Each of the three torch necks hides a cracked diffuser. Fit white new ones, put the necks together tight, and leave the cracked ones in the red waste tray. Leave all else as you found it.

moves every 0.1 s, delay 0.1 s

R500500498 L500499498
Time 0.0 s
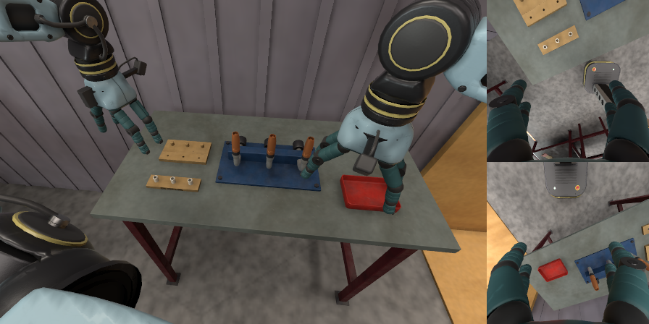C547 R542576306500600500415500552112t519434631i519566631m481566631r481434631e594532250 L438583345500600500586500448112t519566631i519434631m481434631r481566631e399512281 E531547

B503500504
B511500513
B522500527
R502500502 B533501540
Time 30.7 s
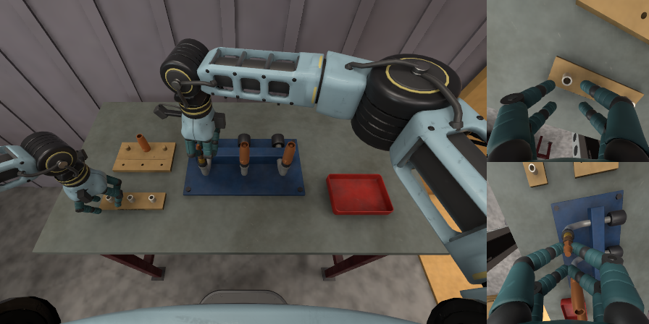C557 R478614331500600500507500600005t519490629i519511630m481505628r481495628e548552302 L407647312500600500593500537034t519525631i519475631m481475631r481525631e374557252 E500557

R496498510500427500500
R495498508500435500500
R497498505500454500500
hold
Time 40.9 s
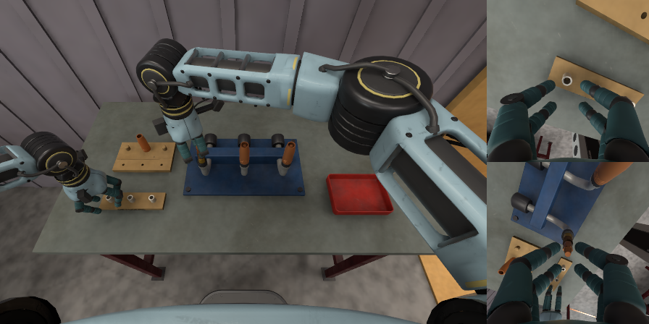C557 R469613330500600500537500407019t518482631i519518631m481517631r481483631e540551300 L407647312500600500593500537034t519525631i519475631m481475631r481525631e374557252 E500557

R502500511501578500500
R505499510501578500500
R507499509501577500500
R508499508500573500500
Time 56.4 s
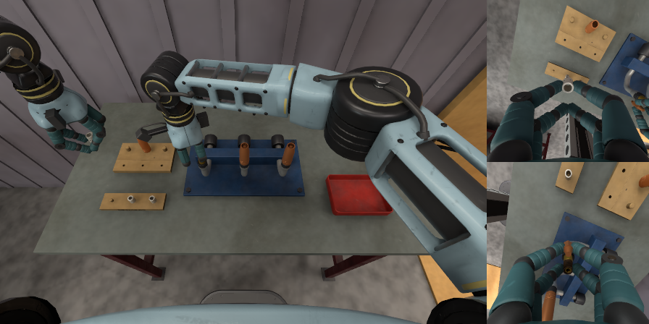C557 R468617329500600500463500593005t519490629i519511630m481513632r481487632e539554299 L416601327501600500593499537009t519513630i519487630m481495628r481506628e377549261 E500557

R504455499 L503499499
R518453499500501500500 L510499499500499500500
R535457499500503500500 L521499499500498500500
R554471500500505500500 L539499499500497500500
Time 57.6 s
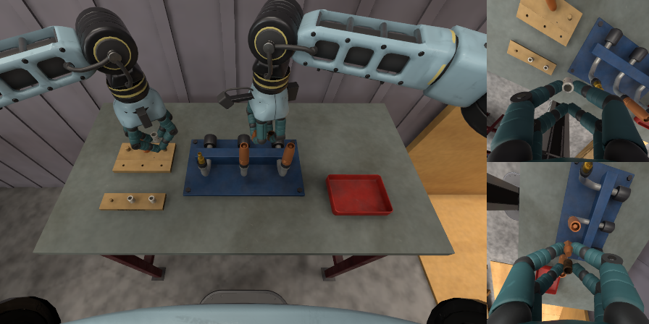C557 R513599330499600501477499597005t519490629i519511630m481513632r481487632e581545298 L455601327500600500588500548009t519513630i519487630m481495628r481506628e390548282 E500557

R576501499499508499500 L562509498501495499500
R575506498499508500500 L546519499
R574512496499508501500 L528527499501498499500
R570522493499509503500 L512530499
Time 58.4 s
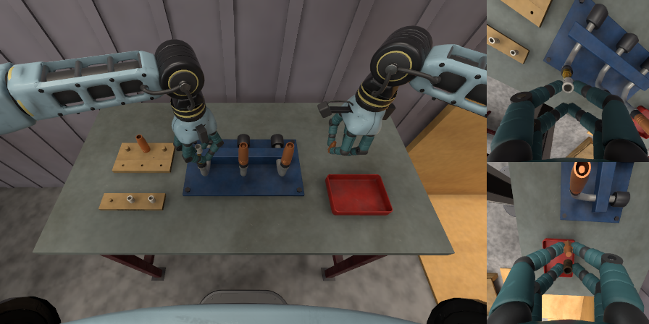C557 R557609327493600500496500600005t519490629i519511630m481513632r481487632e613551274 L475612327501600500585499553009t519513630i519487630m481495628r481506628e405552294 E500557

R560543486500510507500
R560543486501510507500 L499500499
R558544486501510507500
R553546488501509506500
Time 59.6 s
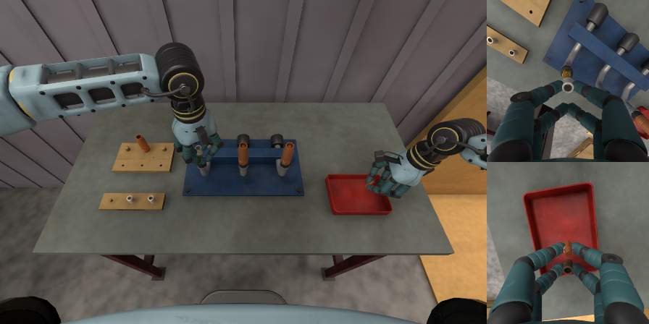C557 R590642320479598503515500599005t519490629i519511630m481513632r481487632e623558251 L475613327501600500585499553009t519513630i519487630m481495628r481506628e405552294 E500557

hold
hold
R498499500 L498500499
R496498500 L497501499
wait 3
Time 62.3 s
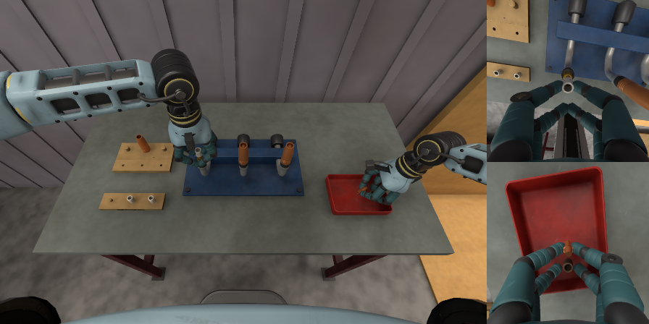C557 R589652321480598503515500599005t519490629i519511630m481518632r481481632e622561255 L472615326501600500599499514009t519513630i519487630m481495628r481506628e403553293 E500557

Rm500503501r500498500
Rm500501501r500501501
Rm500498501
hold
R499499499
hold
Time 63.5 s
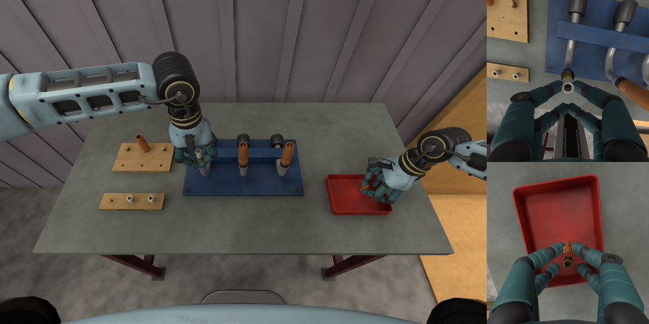C557 R589647321480598503515500599005t519490629i519511630m481522633r481479633e623559253 L472617326501600500599499514009t519513630i519487630m481495628r481506628e403554293 E500557

R475439505499500496500
R465441508499500494500e496489517
R458444510498500492500
R454446512498500491500 L499500499
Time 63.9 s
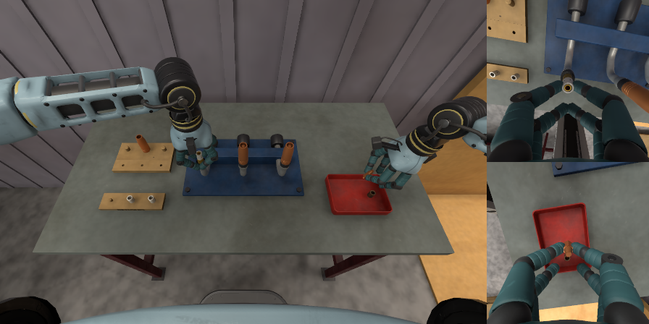C557 R583629322483598503515500599005t519490629i519511630m481522633r481479633e623556253 L472619327501600500599499514009t519513630i519487630m481495628r481506628e403555294 E500557

R452447512498500491500
R450449512499500492500
R448451511499500492500
R445456510499500493500e470484546
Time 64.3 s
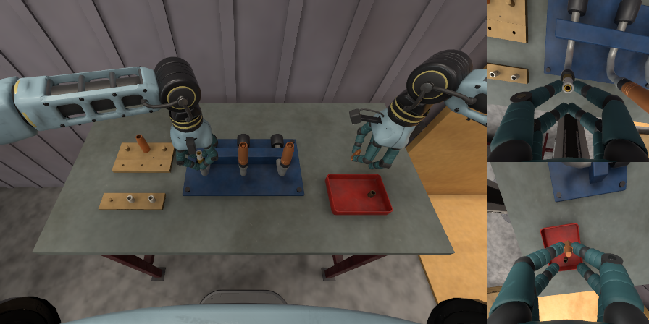C557 R569612326492600501515500599005t519490629i519511630m481522633r481479633e619552264 L473619327501600500599499514009t519513630i519487630m481495628r481506628e404555294 E500557

R441463508499500494500 Le501496501
R437474505
R437485502
R445493500
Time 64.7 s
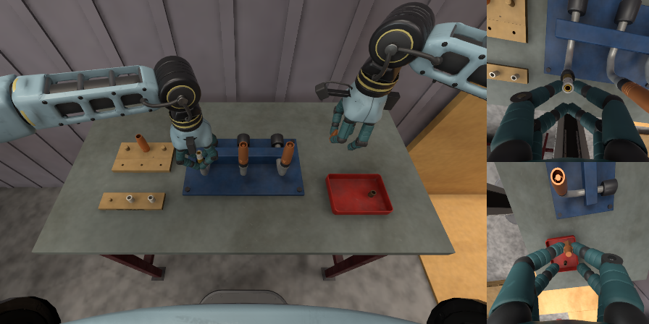C557 R552600330499600500515500599005t519490629i519511630m481522633r481479633e609547278 L473618326501600500599499514009t519513630i519487630m481495628r481506628e404553294 E500557

R457497499
R473499498
hold
hold
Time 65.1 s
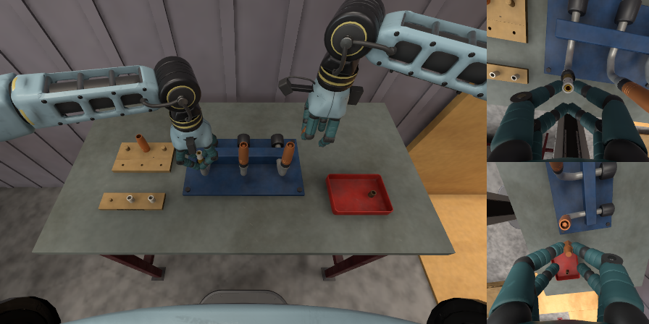C557 R537598330500600500515500599005t519490629i519511630m481522633r481479633e600546287 L473618326501600500599499514009t519513630i519487630m481495628r481506628e404553294 E500557

hold
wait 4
R501500499
hold
hold
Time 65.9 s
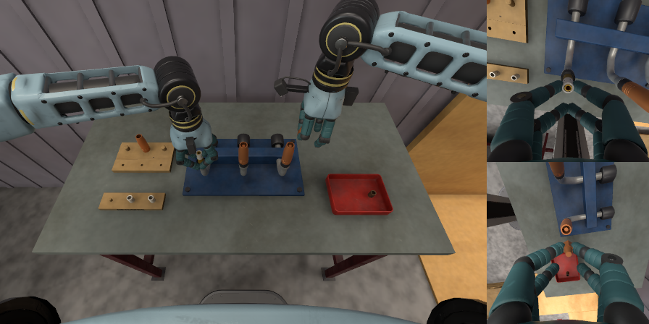C557 R536598330499600500515500599005t519490629i519511630m481522633r481479633e600546287 L473618326501600500599499514009t519513630i519487630m481495628r481506628e404553294 E500557

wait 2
Lt500493498i500509497m500506497r500494497
L500499499t500499500i500499500m500501500r500501500
Lt500502500i500498500m500498500r500502500
R499499499500499499500 L500498499t500504500i500496500m500496500r500504500
R493499499500496499500 L499490499t500511500i500490500m500486501r500512501
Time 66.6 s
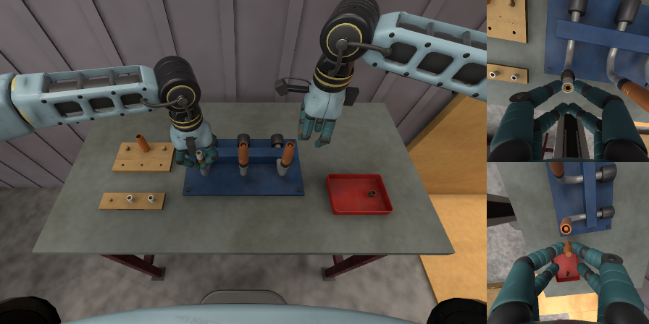C557 R536598330499600500515500599005t519490629i519511630m481522633r481479633e600546287 L473618326501600500599499514012t519514630i519485630m481494628r481508628e404553294 E500557

R485499500500492499500 L499479499t500525501i500475501m500473503r500526503
R473499501501486500500 L496463500t500520501i500479501m500474503r500526503
R462499502501481500500 L491453503m500480502r500520502
R455499502501477500500 L476458511t500504500
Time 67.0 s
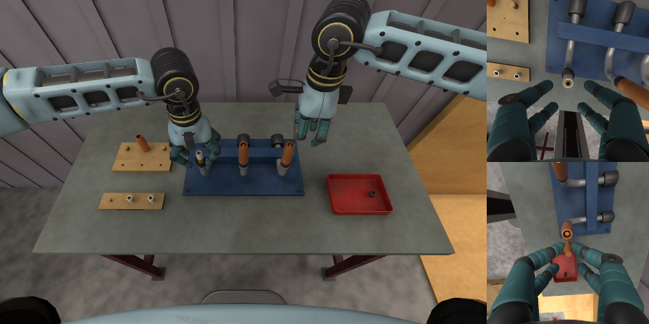C557 R532598330500600500508500600005t519490629i519511630m481522633r481479633e597546289 L472613326501600500599499514050t519534631i519468631m481473631r481527631e403551293 E500557

R451499503501476500500 L460473519i500498500r500505500
R449500503502475500500 L448493526500498500500
R448500503502475500500 L444508529500496500500
R449500502502474500500 L445521530500494501500m500499500
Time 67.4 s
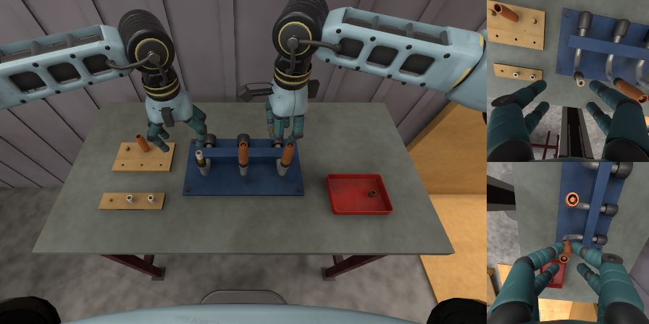C557 R518598332501600501483499599005t519490629i519511630m481522633r481479633e585546296 L463603332501600500599499514059t519538631i519462631m481463631r481537631e398548290 E500557

R449499502502474501500 L447529530500492501500
R450499502502474501500 L449534530500491501500
R450499502502475501500 L450535530501490501500
R449499502501475501500 L450536530501490501500
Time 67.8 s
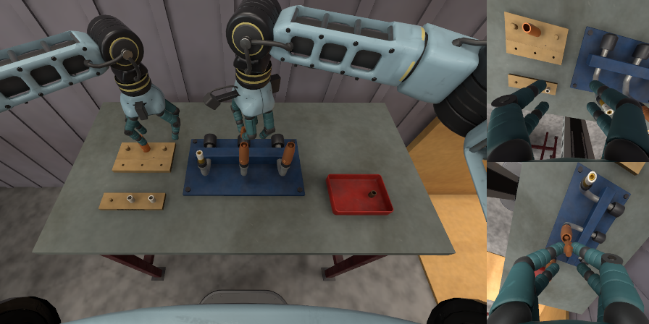C557 R502598333500600502456498590005t519490629i519511630m481522633r481479633e572546300 L446611342501600499598499522059t519538631i519462631m481463631r481537631e394551286 E500557

R449500501501475501500 L450536529501490501500
R449502501501474501500 L452537529501491501500
R452506501502476501500 L456537526501492501500
R464516500502481501500 L469535519502494501500
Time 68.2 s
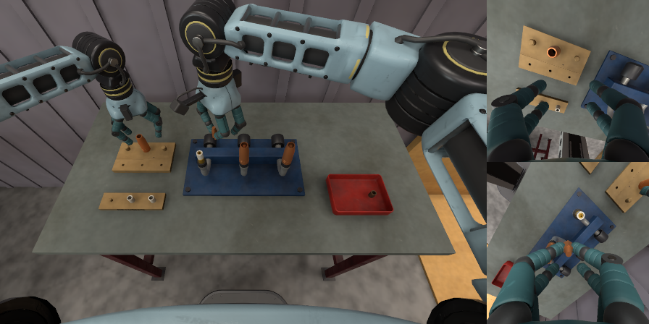C557 R485598334499600503433498574005t519490629i519511630m481522633r481479633e556546302 L430622352501600499595499532059t519538631i519462631m481463631r481537631e394555285 E500557

R477527500502488501500 L482531511
R490531499 L493521504
R497530499 L499511501501499501500
R501521499
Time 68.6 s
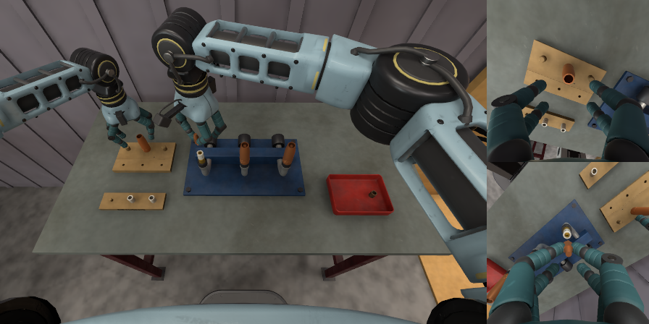C557 R476605335499600504422497562005t519490629i519511630m481522633r481479633e547549301 L422632357501600499593499537059t519538631i519462631m481463631r481537631e396559287 E500557

hold
hold
hold
hold
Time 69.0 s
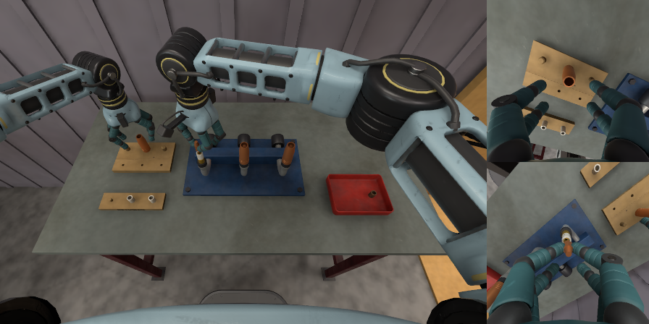C557 R475610335498600504421496562005t519490629i519511630m481522633r481479633e547552301 L422634357500600500593500538059t519538631i519462631m481463631r481537631e396560287 E500557

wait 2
L502499498
R502499498 L503498498
hold
L503498499
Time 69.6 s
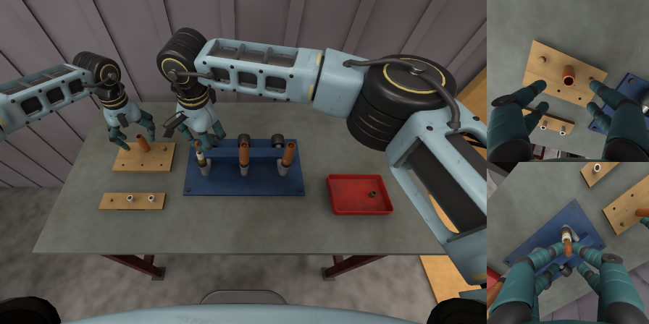C557 R475610335498600504421496562005t519490629i519511630m481522633r481479633e547552301 L422633357500600500593500538059t519538631i519462631m481463631r481537631e396560287 E500557

L502499499
hold
hold
L501505499t500491500i500509500m500509500r500490500
R501500498 L501511499t500488500i500512500m500512500r500488500
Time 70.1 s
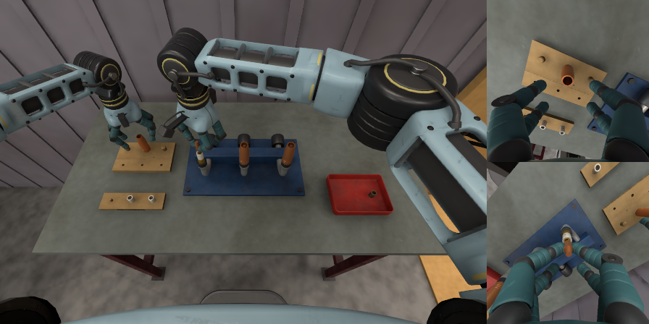C557 R476610335498600504421496562005t519490629i519511630m481522633r481479633e547552301 L423633357500600500593500538059t519538631i519462631m481463631r481537631e396560287 E500557

R502502498500501500500 L502518499t500488500i500512500m500512500r500488500
R502504498500504500500 L502522499t500488500i500512500m500513500r500488500e508507505
R503505498500507500500 L501523499t500488500i500512500m500513500r500488500
R502505498500510500500 L501520499t500496499i500506499m500507499r500494499
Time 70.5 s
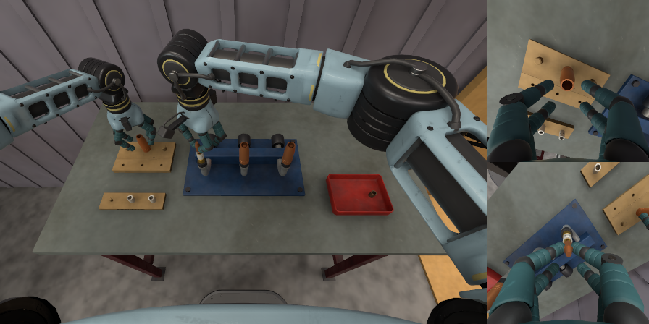C557 R476611334498600504422496563005t519490629i519511630m481522633r481479633e547552301 L423638357500600500593500538034t519525631i519474631m481475632r481525631e398562288 E500557

R503504497500513500500 L501513498t500485495i500522492m500522492r500478492
R503502496500518500500 L501507498t500496499i500506498m500507498r500494498
R504501495500527500500 Lt500484494i500523490m500522490r500479491
R504500494500538500500 Lt500474487i500538477m500528481r500472482
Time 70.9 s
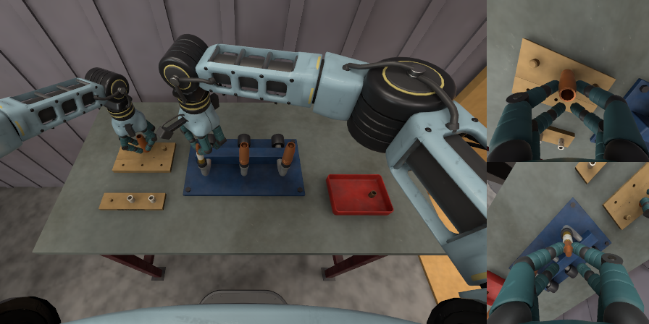C557 R476613334499600505431496572005t519490629i519511630m481522633r481479633e547553301 L423643357500600500593500538018t519516630i519482630m481492628r481509628e399563288 E500557

R504499491500553500500 Lt500471483i500542471m500531476r500469477
R504499489500566500500 Lt500473486i500540475m500527481r500473481
R502499488500575500500 Lt500475487i500538477m500524483r500476483
R500499487500579500500 Lt500477489i500536479m500523485r500477485
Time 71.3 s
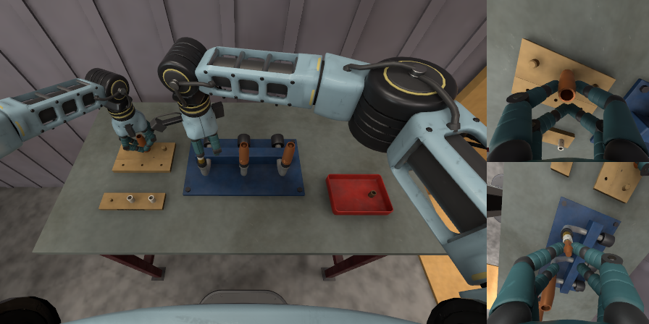C557 R477613332501600505475496597005t519490629i519511630m481522633r481479633e548553301 L422643357500600500593500538016t519515629i519483630m481496626r481505626e399563288 E500557

R497499488500581500500 Lm500522485r500478485
R495499489500581500500 Lt500478489i500535480m500522486r500478486
R493499491500581500500 Lt500478490i500534481m500521486r500479487
R491499493500581500500 L501500499
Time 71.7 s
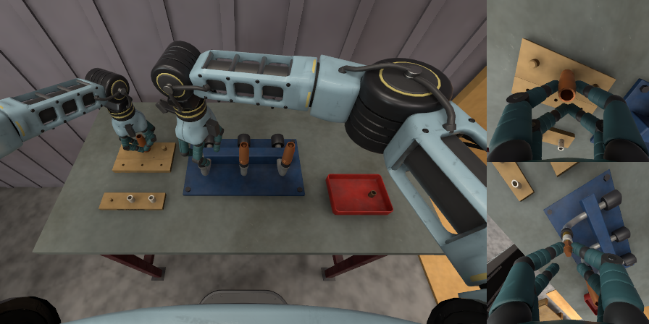C557 R476613328504600502557496582005t519490629i519511630m481522633r481479633e546553301 L423643357500600500593500538016t519515630i519483630m481495627r481505627e399563289 E500557

R490499495500581500500 L501493499t500479490i500534482m500521487
R489499497500581500500 L501484499i500533482m500520487r500480487
R489499500500581499500 L501476499t500479491m500520488r500480488
R490499503500582499500 L501473498t500480491i500532483m500519488r500481488
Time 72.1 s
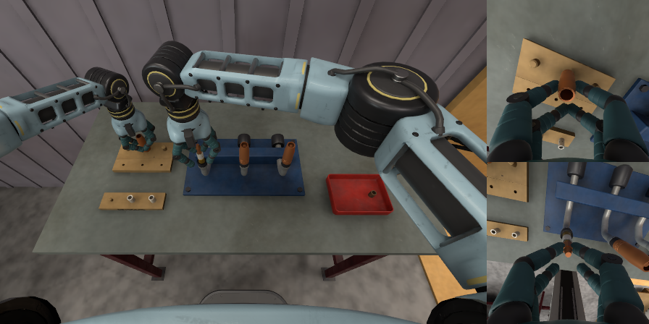C557 R473613326504600497600496508005t519490629i519511630m481522633r481479633e543554300 L423642357500600500593500538016t519515630i519482630m481495627r481506627e399563288 E500557

R491499505500582500500 L501479498
R493499508501582500500 L501487498i500531484m500518489r500482489
R495499509501581500500 L502494499t500481491
R497499510500581500500 Lt500481492r500483490
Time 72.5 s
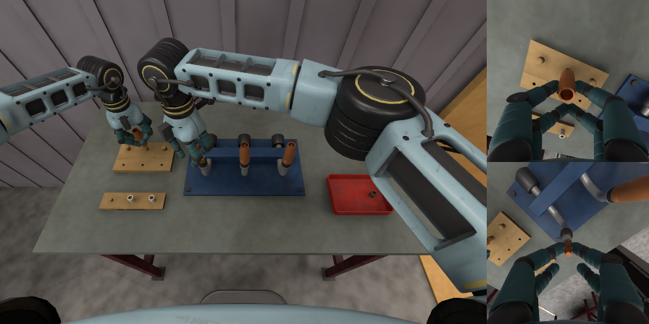C557 R470613328501600495569495428005t519490629i519511630m481522633r481479633e540554299 L423636357500600500593500538016t519515630i519482630m481495627r481506627e397560287 E500557

R500499511500581500500 Li500530485m500517490
R503499511500581500500
R506499511500581499500
R508499510500581499500
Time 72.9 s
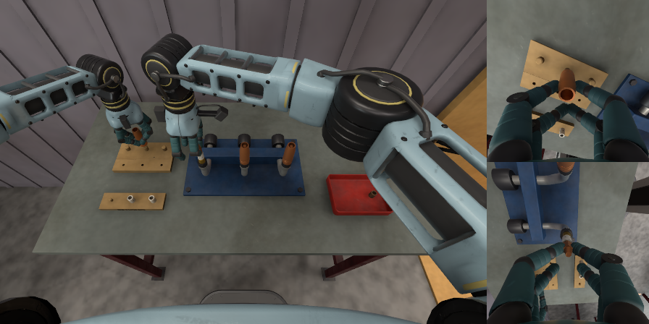C557 R468613331497600496488495401005t519490629i519511630m481522633r481479633e539554299 L423635357500600500593500538017t519515630i519482630m481495627r481506627e397560287 E500557

R510499508500581500500 Lt500482492i500529485m500516490r500484491
R512499506501580500500
R513499503501576500500
R512498501500568500500 Lt500483493i500529486m500515491r500485492
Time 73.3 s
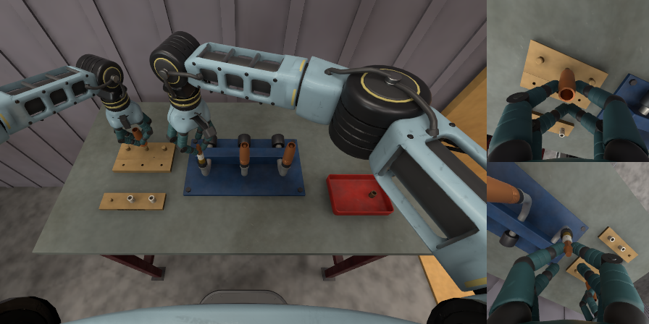C557 R470613335495600500416496446005t519490629i519511630m481522633r481479633e542554300 L423635357500600500593500538017t519515630i519482630m481495627r481506627e397560287 E500557

R509499500500548500500
R506499499500527500500
hold
Li500528487m500515492
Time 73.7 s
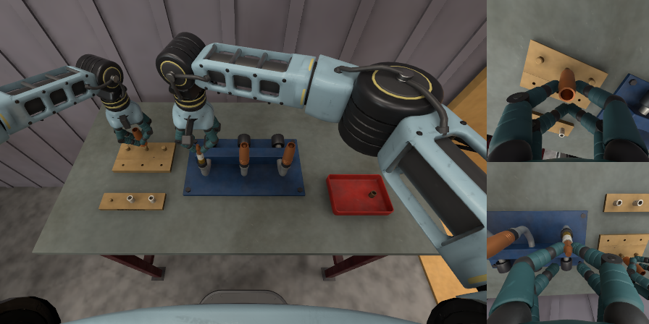C557 R473613335496600503400496503005t519490629i519511630m481522633r481479633e545554300 L423635357500600500593500538017t519515630i519483630m481495627r481506627e397560287 E500557

Li500527487m500514492r500486492
Lt500483493
Rt500519490i500467477 L501497498t500480491i500532483m500518489r500482489
R502499499500499500500t500507497i500487494 L501488496t500472484i500543470m500529477r500471477
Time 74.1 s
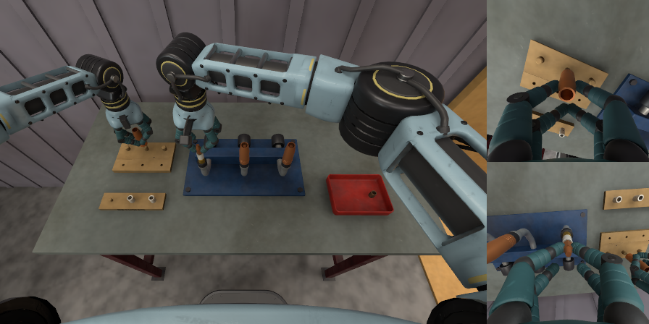C557 R473613335496600503400496506005t519490629i519511630m481522633r481479633e545554301 L423635357500600500593500538017t519515630i519482631m481495627r481506627e397560287 E500557

R501499499500496500500t500499500i500501500m500501500r500499500 L500477493t500470483i500544468m500531475r500469476
R499499499500485500500t500497500i500503500m500504500r500496500 L499460489i500544468r500469476
R497499499500470499500t500495500i500504500m500506500r500494500 L498446485t500470483
R494499497499452499500m500503500r500496500 L497435481
